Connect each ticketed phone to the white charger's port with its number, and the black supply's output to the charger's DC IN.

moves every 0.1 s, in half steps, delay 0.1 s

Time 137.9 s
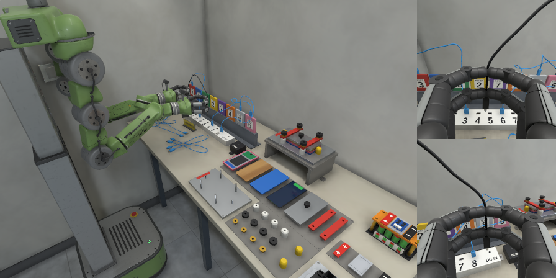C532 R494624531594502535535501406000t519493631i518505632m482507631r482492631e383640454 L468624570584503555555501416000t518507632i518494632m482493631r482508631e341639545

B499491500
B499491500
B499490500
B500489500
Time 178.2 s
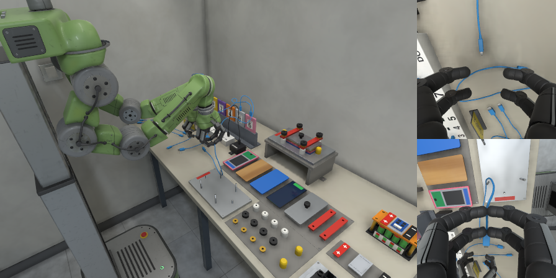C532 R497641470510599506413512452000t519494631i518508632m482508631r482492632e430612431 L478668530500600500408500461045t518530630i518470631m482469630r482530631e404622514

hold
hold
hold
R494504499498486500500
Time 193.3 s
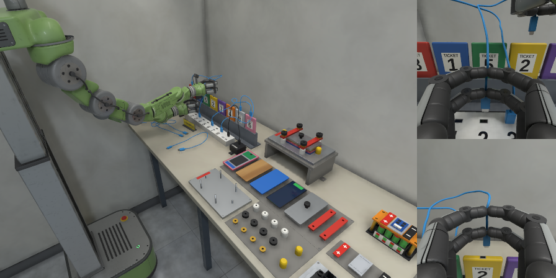C532 R503629601582501557557494418000t519495631i518508632m482508632r482493632e408619502 L475660609582498557557502418000t518507632i518494632m482492631r482507631e355633550

R496494497
R496494497
hold
hold
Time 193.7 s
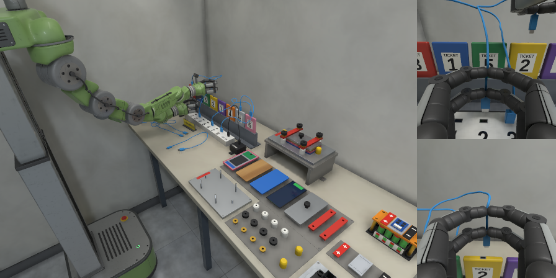C532 R503628601582501557557494418000t519495631i518508632m482508632r482493632e408619502 L475660609582498557557502418000t518507632i518494632m482492631r482507631e355633550

R493502496500504498500 L495500497500500498500
R489508496500506498500 L491504496501500496500
R486512497502506498500 L485508495501500494500
R486512497502506498500 L485510495501500494500
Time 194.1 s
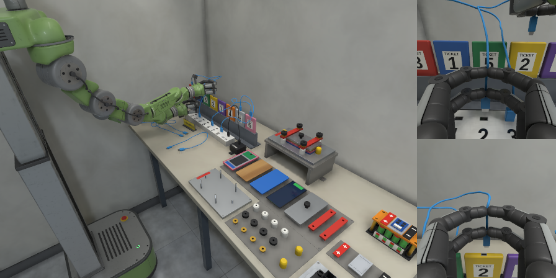C532 R502629601584500555555494417000t519495631i518508632m482508632r482493632e407620502 L474661609582497557557501418000t518507632i518494632m482492631r482507631e355633549

R488512498502506498500 L489512496
R493512496 L495508497
R496508497 L498506498
R498506498 L498506498
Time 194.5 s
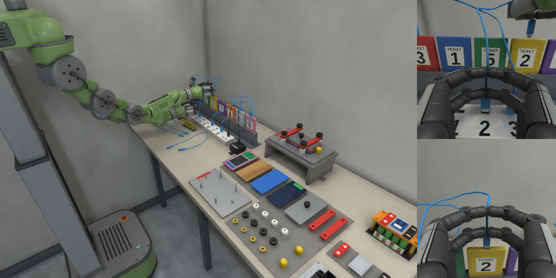C532 R500632601585498552552495415000t519495631i518508632m482508632r482493632e406620503 L472663608582495557557500418000t518507632i518494632m482492631r482507631e354634549

hold
Ri500491494m500491494r500509494
Rt500506496i500489494m500490494r500511494
Rt500507495i500488493m500489493r500512492
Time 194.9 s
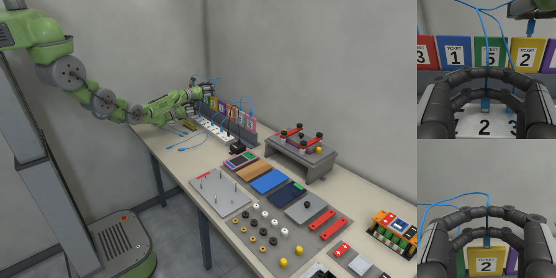C532 R500632601585498552552495415000t519495631i518508632m482508632r482493632e406619504 L472663608582495557557500418000t518507632i518494632m482492631r482507631e355633550

R499504496t500508494i500486491m500487492r500514491
R497510495502502500500t500509494i500485490m500486491r500515490 L496506497
R497518493504504503500 L495512497
R495526495 L495522497498500500500
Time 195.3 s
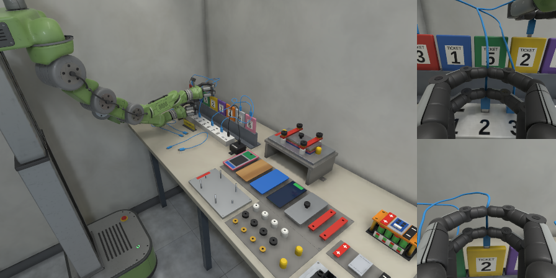C532 R500633601586497552551496414000t519495631i518508632m482508632r482493632e406619504 L472664608582495557557500418000t518507632i518494632m482492631r482507631e355633550

R495534495 L495530497
R497534495498500502500 L496534497
L495536497
R503526496 L496536497499500504500
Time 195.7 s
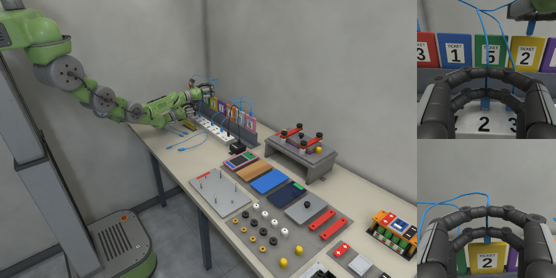C532 R499634600586496551551497414000t519495631i518508632m482508632r482493632e407618505 L472665608582493557557499418000t518507632i518494632m482492631r482507631e358632550

R504522499 L496528499
R504510499 L498522500
R504500499 L498518500
R504498499 L498508500
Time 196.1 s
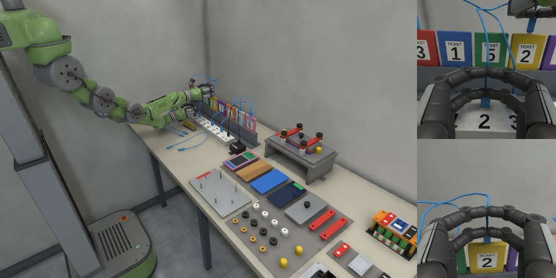C532 R499634600586497551551497414000t519495631i518508632m482508632r482493632e407619505 L472666608582493557557499418000t518507632i518494632m482492631r482507631e358632551

R504498501 L498498500
Rt500508494i500487491m500487491r500513491 L498496500
Rt500509494i500485490m500486491r500514490
hold
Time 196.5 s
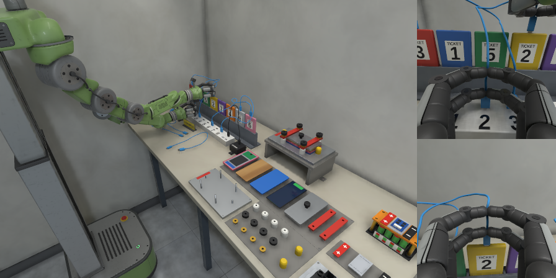C532 R500633601586498551551496414000t519495631i518508632m482508631r482493632e406619504 L472666608582495557557499418000t518507632i518494632m482492631r482507631e356633550

hold
R498502498498506502500
R498508500495510503500
R496516499495510503500
R495526497
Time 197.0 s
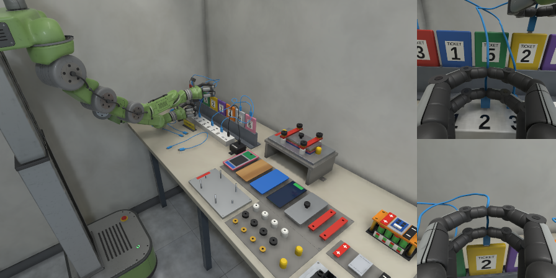C532 R500633601588499548548496412000t519495631i518508632m482508631r482493632e406618506 L472666608582495557557499418000t518507632i518494632m482492631r482507631e356633550

R495530493
R498532491
R499526494
hold
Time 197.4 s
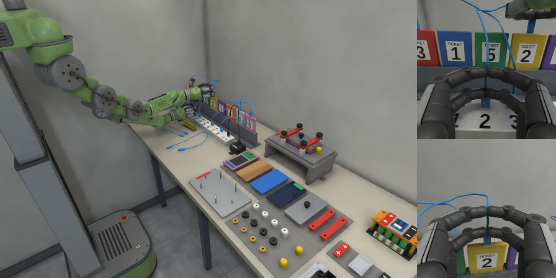C532 R500634601589499546546496411000t519495631i518508632m482508632r482493632e407617507 L472665608582494557557499418000t518507632i518494632m482492631r482507631e356633550

R497520495
R497514495
R497502495
R499492496
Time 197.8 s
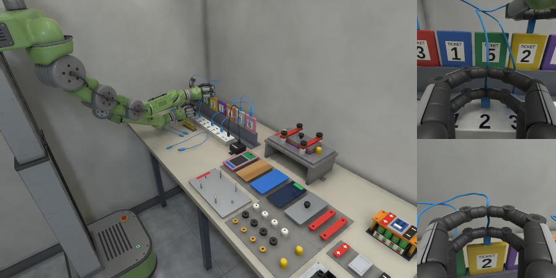C532 R500634601589500546546496411000t519495631i518508632m482508632r482493632e407617507 L472665608582494557557499418000t518507632i518494632m482492631r482507631e356633550

R499490496
L498498498
R496492497t500507495i500489493m500489493r500511493
Rt500506496i500490494m500491494r500510494
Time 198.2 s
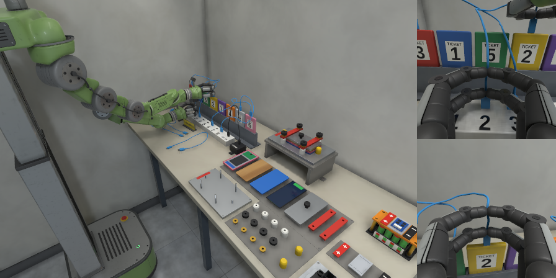C532 R500634601589501546546495411000t519495631i518508632m482508631r482493632e406618506 L472665608582495557557499418000t518507632i518494632m482492631r482507631e355633550

Rt500505497i500491495m500492495r500508495
hold
Rt500504497i500492495 Lt500491494i500513491m500513492r500487492
R498498498t500500498i500497497m500497497r500502497 Lt500497496i500506495m500506495r500494495
R498500498t500494499i500504498m500504499r500495498 Lt500504498i500496498m500497498r500503498
Rt500491499i500507499m500507499r500492499 Lt500508499i500491499m500493499r500508499
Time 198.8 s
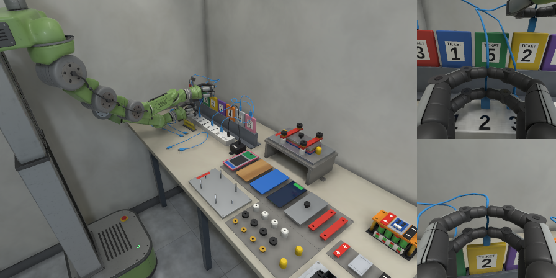C532 R500634601589501546546495411000t519494631i518508632m482508631r482493632e406617506 L472665608582495557557499418000t518507632i518494632m482492631r482507631e356633550

R495500495t500492500i500508500m500508500r500492500 L495500495t500508500i500490500m500492500r500509500
R491502492m500505500 L489500492i500493501r500508501
R484500489i500502500r500498500 L486498489t500502500m500498500r500503500
R469496480500500502500
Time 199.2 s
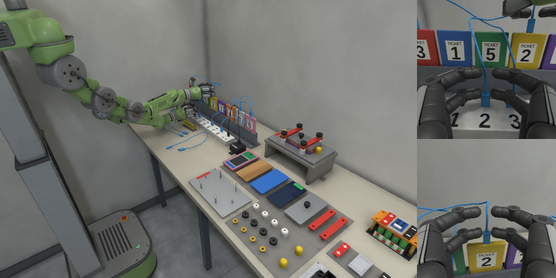C532 R500634600589501546546495411014t519485630i518515631m482515630r482485631e406618506 L471666608582495557557499418014t518515631i518485631m482485630r482515631e355634549

R456496465496500507500 L488494489r500499500
R448500443491500515500 L472488476497500504500t500499500
R449502429485500522500e459544432 L457482463494498507500
R457506428484500527500 L457468459494498511500
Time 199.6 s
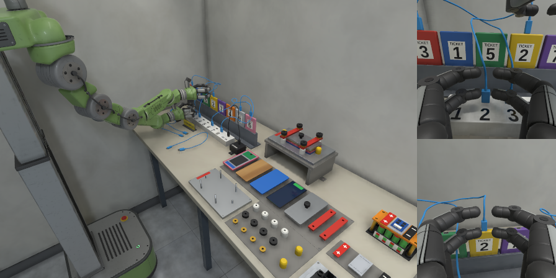C532 R492634594589507546546495411015t519485630i518515631m482515630r482485630e399625497 L468665605582496557557499418015t518516630i518485631m482485630r482515630e349636547

R468510434484500527500 L465460460491500513500
R476516436484502529500 L469458459489502516500
R480518437485502532500 L472460456486500520500
R483520433487504534500 L473460450483500525500
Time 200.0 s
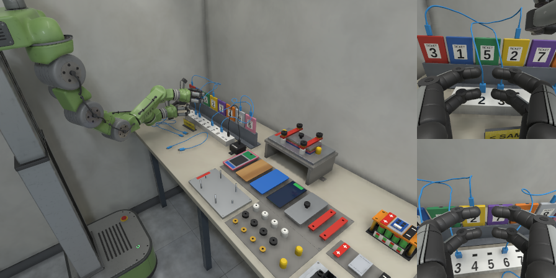C532 R485637580585529544547494412015t519485630i518515631m482515630r482485630e394630486 L460658597582507557557499418014t518515630i518485631m482485630r482515630e336638542

R482522425487504536500 L474460446480500529500
R482524417488506540500 L476468436474500536500
R481532400486508550500 L481486421466500546500
R480540388483510556500 L484504407458500557500
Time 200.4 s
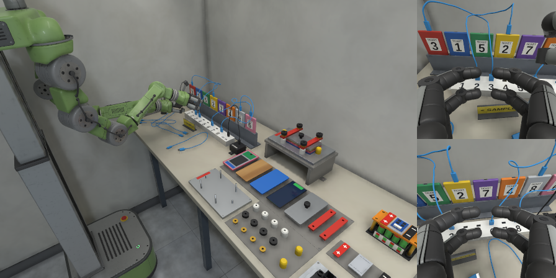C532 R481642565575553539546499411015t519485630i518515631m482515630r482485630e392630479 L455652586578531555558499419014t518515630i518485631m482485630r482515630e330631539

R477544381480510559500 L487516402453500562500
R479544383478512559500 L487524402450498563500
R479544383478514559500 L487524403452496564500
R479544382476516558500 L487526403452496564500
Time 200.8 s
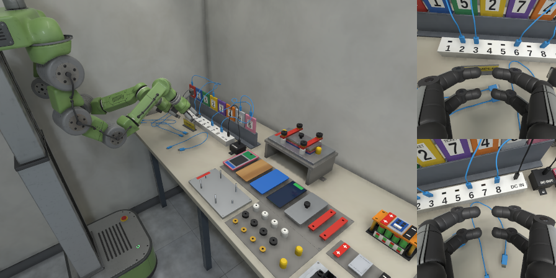C532 R475652542550582526540505408015t519485630i518515631m482515630r482485630e394628474 L451656567556573539559498419014t518515630i518485631m482485630r482515630e340622539

R479548382474516556500 L488530406453496562500
R482550388476516550500 L487538414458496557500
R482558398479514543500 L489554424466496546500
R484556415483512533500 L490564439474496536500
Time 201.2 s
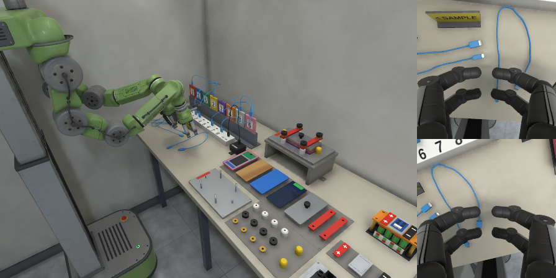C532 R470662519517598510529504404015t519485630i518515631m482515630r482485630e399625471 L447663547519597512561498421014t518515630i518485631m482485630r482515630e359612538

R488546440488508520500 L492556460485496522500
R493528464492504511500 L494538478492498511500
R493512484 L495518493
hold
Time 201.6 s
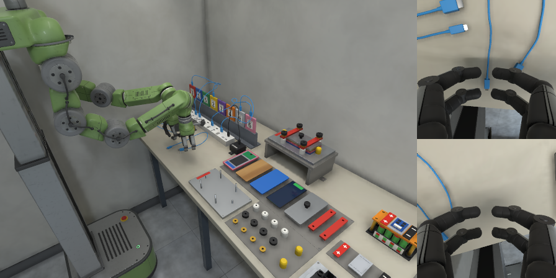C532 R467671505500600501523501403015t519485630i518515631m482515630r482485630e400624469 L446675536500600500563500422014t518515630i518485631m482485630r482515630e368610537

L498498502500500498500
L498498502
hold
Re500492500 Le502502500
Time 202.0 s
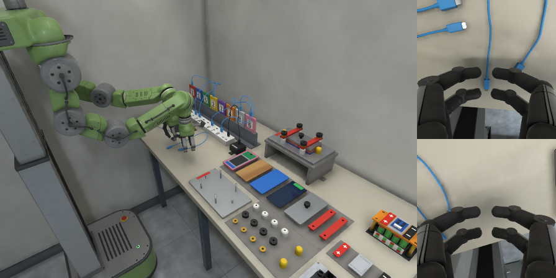C532 R467672505500600500523500403015t519485630i518515631m482515630r482485630e400624469 L445675536500600500563500422014t518515630i518485631m482485630r482515630e368611537

R500500502
L498498502
hold
hold
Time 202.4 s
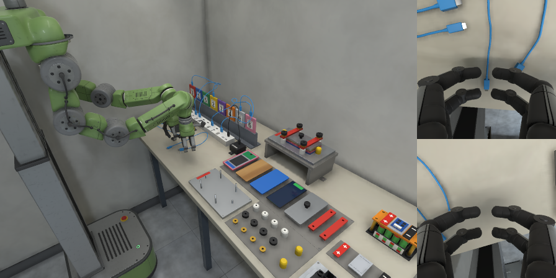C532 R467672505500600500523500403015t519485630i518515631m482515630r482485630e400623469 L445675536500600500563500422014t518515630i518485631m482485630r482515630e368611537

hold
L498508500
L500518500
L500532500
L502540502
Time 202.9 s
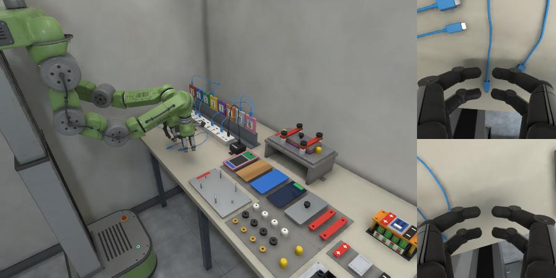C532 R467672505500600500523500403015t519485630i518515631m482515630r482485630e400623469 L446677536500600500563500422014t518515630i518485631m482485630r482515630e368612537

L498540502
L498532500
L496524499
L498516500
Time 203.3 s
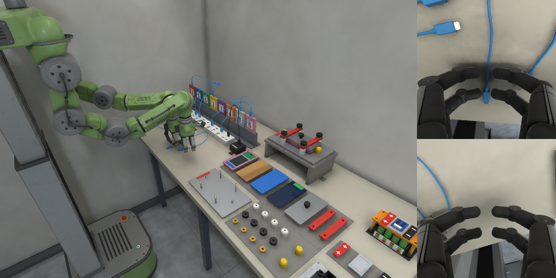C532 R467672505500600500523500403015t519485630i518515631m482515630r482485630e400623469 L446685537500600500563500422014t518515630i518485631m482485630r482515630e369614537

hold
hold
hold
Lt500495500i500505500m500505500r500495500
hold
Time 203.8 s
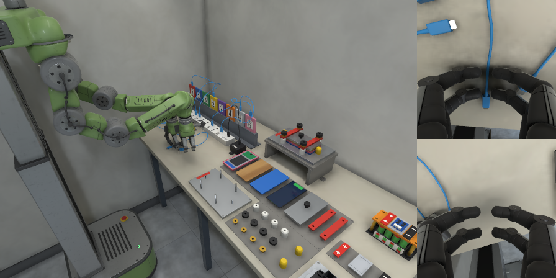C532 R467672505500600500523500403015t519485630i518515631m482515630r482485630e400623469 L446687537500600500563500422014t518515630i518485631m482485630r482515630e369614537

Li500505500r500495500
Lt500497500i500505500m500505500r500495500
Lt500497500i500505500m500505500r500495500
Lt500497500i500505500r500495500
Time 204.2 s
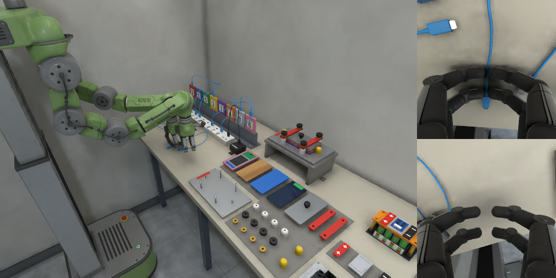C532 R467672505500600500523500403015t519485630i518515631m482515630r482485630e400623469 L446687537500600500563500422003t518510630i518490631m482490630r482509631e369614537

Lt500496500i500504500m500504500r500496500
Lt500500499i500502499m500502499r500498499
Lt500497498i500506496m500507496r500493496
Lt500494496i500511493m500511493r500489493
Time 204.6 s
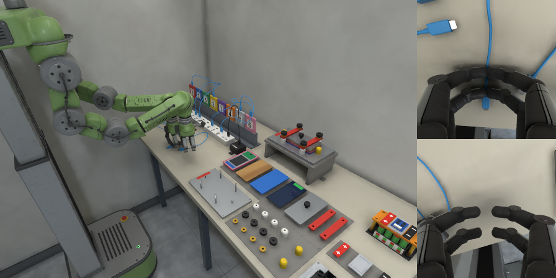C532 R467672505500600500523500403015t519485630i518515631m482515630r482485630e400623469 L446687537500600500563500422000t518507631i518494631m482492632r482507632e369614537

L498500500t500492495i500513492m500514491r500485491
hold
Lr500486491
hold
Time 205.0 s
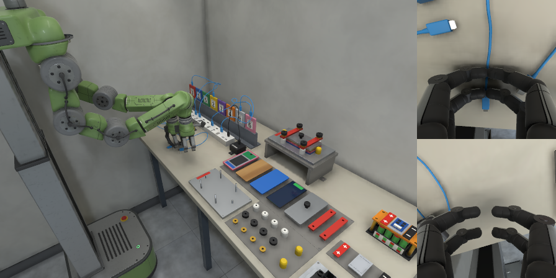C532 R467672505500600500523500403015t519485630i518515631m482515630r482485630e400623469 L446687537500600500563500422000t518507630i518494631m482492631r482507631e369614537

Li500513491
L498498502
L498492502
L498484500
L498468502
R498500502 L497452505
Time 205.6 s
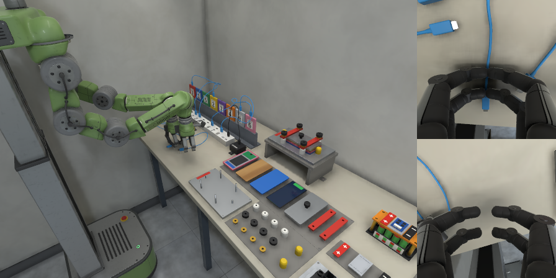C532 R467672505500600500523500403015t519485630i518515631m482515630r482485630e400623469 L446685537500600500563500422000t518507631i518494631m482492631r482507631e369614537

R495502513 L494444521
R495504536 L493446544
R493508564 L490456567
R492512588 L489470587
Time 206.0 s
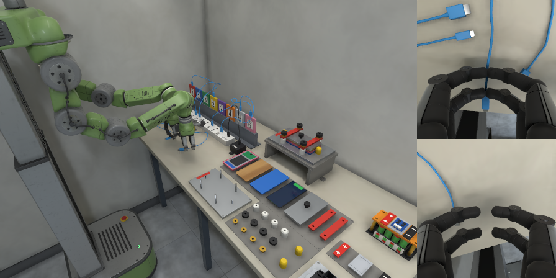C532 R467673509500600500523500403015t519485630i518515631m482515630r482485630e401623470 L445675542501600500563500422000t518507631i518494631m482492631r482507631e368611539

R490514590 L489482584
R491510574 L491490565
R493506544 L494494538
R496500518 L495496513
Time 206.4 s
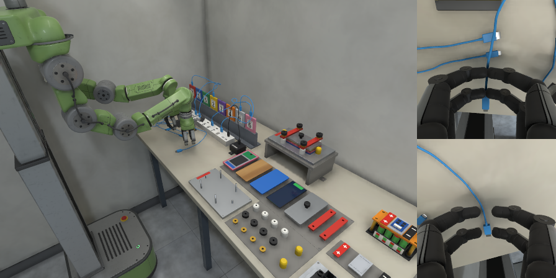C532 R466676526500600499523499403015t519485630i518515631m482515630r482485630e405622478 L444671558500600500563500422000t518507631i518494631m482492631r482507631e367610545

hold
L498498498
hold
hold
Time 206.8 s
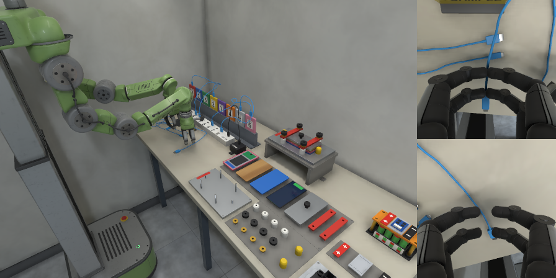C532 R465676527500600500523500403015t519485630i518515631m482515630r482485630e405622479 L444671559500600500563500422000t518507631i518494631m482492631r482507631e367609546

R490496498501492496500
R481492494504482493500
R469490490504470489500
R465488489507462485500
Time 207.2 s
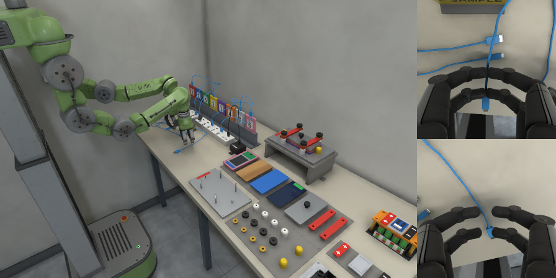C532 R463675526503600502531501405015t519485630i518515631m482515630r482485630e403623478 L444671559500600500563500422000t518507631i518494631m482492631r482507631e367609546

R467490491505464487500
R475492493504474491500
R487496495501486494500
hold
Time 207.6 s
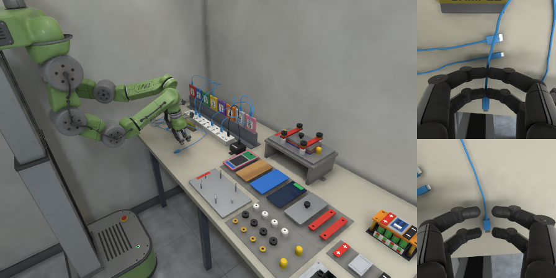C532 R458673525511599507551500414015t519485630i518515631m482515630r482485630e394626472 L444671559500600500563500422000t518507631i518494631m482492631r482507631e367609546

hold
hold
hold
R498508502497498504500
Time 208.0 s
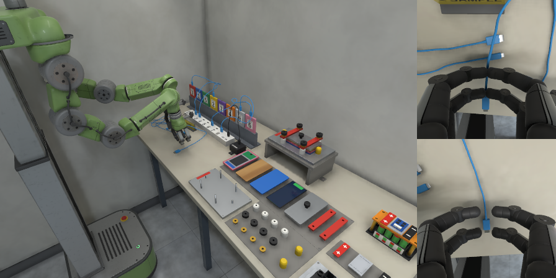C532 R458673525511599507552500415015t519485630i518515631m482515630r482485630e393626471 L444671559500600500563500422000t518507631i518494631m482492631r482507631e367609546

R498520502496498509500
R499538504493496513500
R501548504491494515500
R499548504492496511500
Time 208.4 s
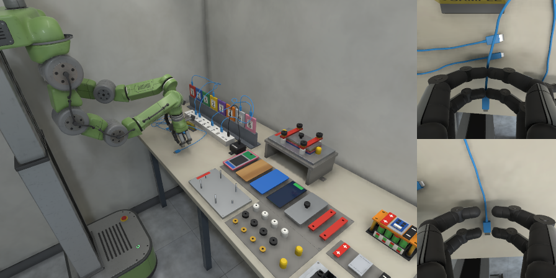C532 R458679525504600503554500416015t519485630i518515631m482515630r482485630e396626473 L444671559500600500563500422000t518507631i518494631m482492631r482507631e367609546

R500538502497498505500
R498528500500500502500
R496518499
R498508498500500500500
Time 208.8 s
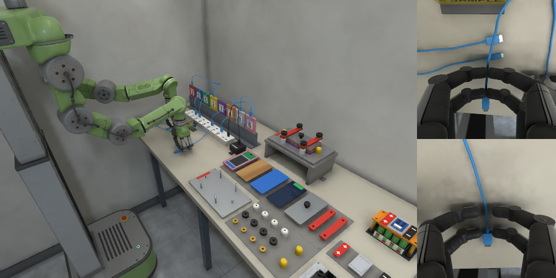C532 R458687526500600500555500416015t519485630i518515631m482515630r482485630e399626475 L444671559500600500563500422000t518507631i518494631m482492631r482507631e367609546

hold
hold
hold
Rt500506500i500495500m500495500r500505500
hold
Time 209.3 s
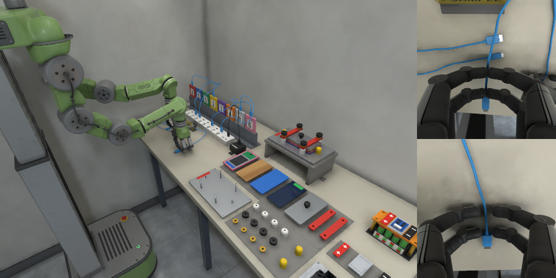C532 R458687525500600500555500417015t519485630i518515631m482515630r482485630e399626475 L444671559500600500563500422000t518507631i518494631m482492631r482507631e367609546

Ri500495500r500505500
Rt500503500i500495500m500495500r500505500
Rt500503500i500495500m500495500r500505500
Rt500503500i500495500m500495500r500505500
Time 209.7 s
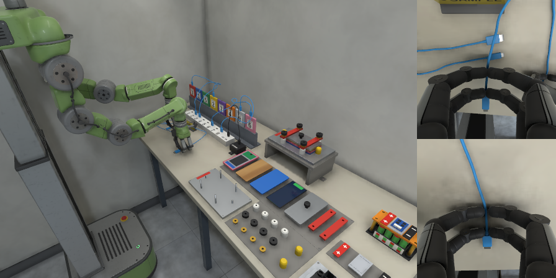C532 R458687525500600500555500417003t519491630i518510631m482510630r482490631e399626475 L444671559500600500563500422000t518507631i518494631m482492631r482507631e367609546

Rt500504500i500495500m500495500r500505500
Rt500504500i500494500m500500499r500500499
Rt500505499i500493499m500500499r500500499
Rt500502498i500495497m500495498r500505498
